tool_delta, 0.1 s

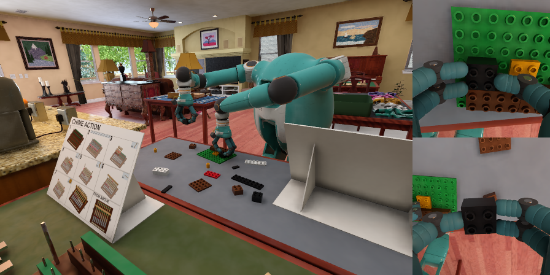R -108 274 1013, 0 100 -1, -78 0 62, 26, tips 0 -23 129, 12 20 130, -12 20 130. L 69 414 926, 2 100 1, -70 1 71, 25, tips 0 22 130, 12 -21 130, -12 -21 131. Base. Camera 436, -1 33 94, 100 4 0

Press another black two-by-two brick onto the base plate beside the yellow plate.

R500500499500500500485t500510495i500492497m500491496 L500500496499500500504t500501499i500498500m500498500 B500500500
